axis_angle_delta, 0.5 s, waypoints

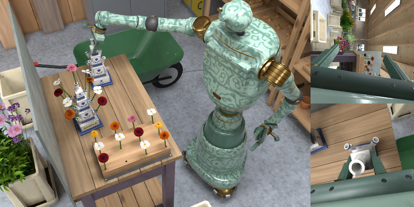R 519 -668 1119, 41 -13 -90, -31 -95 -1, 40. L 80 264 783, 97 15 17, -15 -13 98, 110. Base. Camera 1154 757 2330, -40 -53 -75, -78 63 -3

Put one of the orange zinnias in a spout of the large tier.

right position: -0.2 0.0 0.5; rotation: 0.75 -0.65 -0.11 0.1; gripper: 6.0
left position: 0.0 0.0 0.0
base: 0.0 0.0 0.0
